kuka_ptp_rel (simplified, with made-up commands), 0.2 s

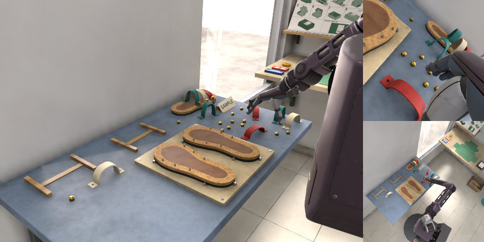R joints 32 111 -81 103 141 -2 -38, 302 -534 77, 5 2 -100, 98 -21 5, 81, tips 13 -17 100, 17 94 102, 3 96 101, -11 96 99, -23 92 83. Torso joints 716. Base. Camera 120 418 513, 41 -80 -44, -89 -46 2

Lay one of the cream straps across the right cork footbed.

PTP_REL {A1 -19.50, A2 2.90, A3 10.37, A4 1.75, A5 6.38, A6 10.20, A7 9.99}
SET_torso({t1 1.2})
